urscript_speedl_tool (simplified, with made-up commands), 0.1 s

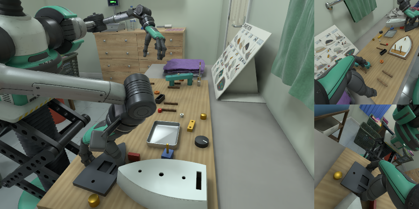R -141 332 313, 0 100 2, -93 -1 36, 77, tips 14 0 125, 23 93 126, 6 91 125, -10 42 56, -22 42 51. L -32 208 869, -17 96 -20, -75 0 67, 82, tips 15 2 125, 23 -95 126, 6 -95 125, -10 -40 66, -21 -39 59. Base. Camera 364, -2 48 88, 100 4 0

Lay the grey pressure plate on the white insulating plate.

right: speedl(in_tool([0.000, 0.000, -0.021, 0.00, 0.00, 0.00]), a=5)
right: rq_move(90)
right: set_thumb([0.000, 0.000, 0.000])
right: set_index([0.000, 0.000, 0.000])
right: set_middle([0.000, 0.000, 0.000])
right: set_ring([0.000, 0.000, 0.000])
right: set_little([0.000, 0.000, 0.000])
left: speedl(in_tool([0.000, 0.000, 0.000, 0.00, 0.00, 0.00]), a=5)
left: rq_move(37)
left: set_thumb([0.000, 0.000, 0.000])
left: set_index([0.000, 0.000, 0.000])
left: set_middle([0.000, 0.000, 0.000])
left: set_ring([0.000, 0.000, 0.000])
left: set_little([0.000, 0.000, 0.000])
set_base([0.000, 0.000, 0.00])
